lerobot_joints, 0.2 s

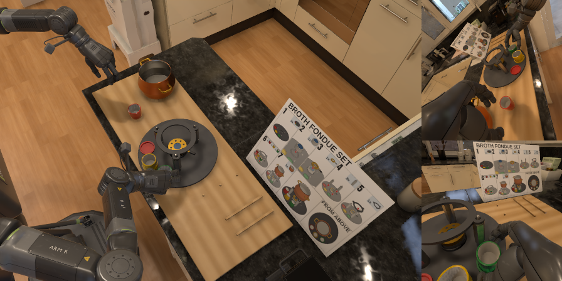R joints 81 52 -110 124 17 -71 146, 468 -170 58, 37 43 -83, 77 -64 1, 60, tips 15 9 124, 24 84 126, 6 84 125, -10 41 63, -21 39 59. L joints 82 63 -75 107 100 -60 -20, 454 210 189, 3 -4 -100, -49 87 -5, 46, tips 15 -16 124, 24 -78 126, 7 -77 125, -10 -40 66, -22 -39 59. Torso joints 386. Base. Camera 312 -687 1074, 30 45 -84, 84 -54 0
{"right_j1.pos": 80.5, "right_j2.pos": 51.7, "right_j3.pos": -109.9, "right_j4.pos": 123.9, "right_j5.pos": 16.6, "right_j6.pos": -70.5, "right_j7.pos": 146.4, "right_grip.pos": 63, "right_thumb_x.pos": 15.3, "right_thumb_y.pos": 8.9, "right_thumb_z.pos": 124.3, "right_index_x.pos": 24.0, "right_index_y.pos": 84.3, "right_index_z.pos": 125.6, "right_middle_x.pos": 6.3, "right_middle_y.pos": 84.4, "right_middle_z.pos": 125.3, "right_ring_x.pos": -10.2, "right_ring_y.pos": 40.6, "right_ring_z.pos": 63.3, "right_little_x.pos": -21.4, "right_little_y.pos": 39.2, "right_little_z.pos": 59.0, "left_j1.pos": 81.7, "left_j2.pos": 62.8, "left_j3.pos": -75.5, "left_j4.pos": 106.6, "left_j5.pos": 100.4, "left_j6.pos": -59.8, "left_j7.pos": -19.9, "left_grip.pos": 48, "left_thumb_x.pos": 14.8, "left_thumb_y.pos": -16.2, "left_thumb_z.pos": 124.3, "left_index_x.pos": 23.7, "left_index_y.pos": -77.6, "left_index_z.pos": 125.8, "left_middle_x.pos": 6.6, "left_middle_y.pos": -77.2, "left_middle_z.pos": 125.4, "left_ring_x.pos": -9.8, "left_ring_y.pos": -40.1, "left_ring_z.pos": 65.8, "left_little_x.pos": -21.6, "left_little_y.pos": -38.6, "left_little_z.pos": 59.3, "t1.pos": 386.4, "forward.pos": 0.0, "left.pos": 0.0, "turn_left.pos": 0.0}

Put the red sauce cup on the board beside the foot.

{"right_j1.pos": 80.5, "right_j2.pos": 51.7, "right_j3.pos": -109.9, "right_j4.pos": 123.9, "right_j5.pos": 16.6, "right_j6.pos": -70.5, "right_j7.pos": 146.4, "right_grip.pos": 63, "right_thumb_x.pos": 15.4, "right_thumb_y.pos": 8.3, "right_thumb_z.pos": 124.3, "right_index_x.pos": 24.0, "right_index_y.pos": 84.6, "right_index_z.pos": 125.6, "right_middle_x.pos": 6.3, "right_middle_y.pos": 84.6, "right_middle_z.pos": 125.3, "right_ring_x.pos": -10.2, "right_ring_y.pos": 40.6, "right_ring_z.pos": 65.9, "right_little_x.pos": -20.8, "right_little_y.pos": 39.4, "right_little_z.pos": 59.6, "left_j1.pos": 81.7, "left_j2.pos": 62.8, "left_j3.pos": -75.5, "left_j4.pos": 106.6, "left_j5.pos": 100.4, "left_j6.pos": -59.8, "left_j7.pos": -19.9, "left_grip.pos": 48, "left_thumb_x.pos": 14.6, "left_thumb_y.pos": -16.0, "left_thumb_z.pos": 124.3, "left_index_x.pos": 23.6, "left_index_y.pos": -77.6, "left_index_z.pos": 125.8, "left_middle_x.pos": 6.6, "left_middle_y.pos": -77.2, "left_middle_z.pos": 125.4, "left_ring_x.pos": -9.8, "left_ring_y.pos": -40.1, "left_ring_z.pos": 66.0, "left_little_x.pos": -21.4, "left_little_y.pos": -38.6, "left_little_z.pos": 59.3, "t1.pos": 386.4, "forward.pos": 0.1, "left.pos": -0.2, "turn_left.pos": 0.0}
